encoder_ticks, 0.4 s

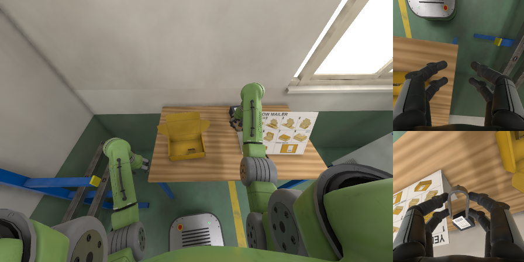R joints 12 -4 77 44 49 -138 -20, 552 -314 246, 13 -9 -99, 52 86 -1, 33, tips 18 -24 146, 18 25 146, -18 25 146, -18 -25 146. L joints 12 -37 69 79 51 -135 -51, 408 260 135, 7 0 -100, 0 100 0, 43, tips 19 30 146, 18 -29 146, -18 -30 146, -18 30 147. Torso joints 808. Base. Head -7 53. Camera 107 -10 827, 60 -7 -80, -12 -99 0
2185,1998,2927,2545,2607,472,1825,33,18,-24,146,18,25,146,-18,25,146,-18,-25,146,2181,1623,2829,2944,2629,517,1466,43,19,30,146,18,-29,146,-18,-30,146,-18,30,147,808,0,0,2048,1967,2648

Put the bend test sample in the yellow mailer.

2059,1994,2852,2571,2549,569,1770,18,18,-2,137,19,-8,131,-17,-9,131,-17,9,131,2182,1623,2828,2944,2629,517,1465,44,19,30,146,18,-30,146,-18,-30,146,-18,30,146,808,0,0,2048,1968,2648
